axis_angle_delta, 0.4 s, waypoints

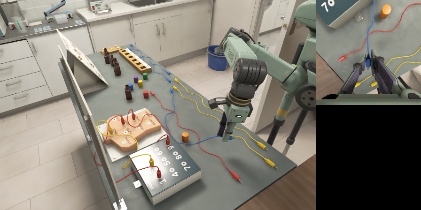R 617 -55 89, 11 -7 -99, -56 -83 -1, 13. Base. Camera 1032 283 611, -35 -71 -60, -87 49 -7

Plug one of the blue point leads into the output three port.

position: 7.6 -1.9 7.0; rotation: -0.31 -0.63 0.72 27.2; gripper: 1.1
base: 0.0 0.0 0.0
